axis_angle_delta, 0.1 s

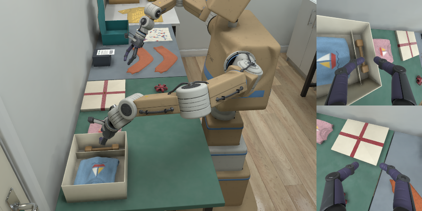R 513 -298 952, 50 31 -81, 38 -92 -12, 51, tips 0 -34 146, 0 34 146. L 571 295 934, 44 -47 -77, -10 -87 47, 22, tips 0 19 146, 0 -20 147. Base. Camera 346 1116 1694, 0 -80 -60, -100 1 -1

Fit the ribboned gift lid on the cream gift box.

right position: 2.4 -0.1 -1.8; rotation: 0.75 -0.41 0.52 3.9; gripper: 5.1; thumb: 0.0 0.0 0.0; index: 0.0 0.0 0.0
left position: -1.3 -0.3 1.4; rotation: 0.57 -0.63 -0.54 7.5; gripper: 2.2; thumb: 0.0 0.0 0.0; index: 0.0 0.1 0.0
base: 0.0 0.0 0.0
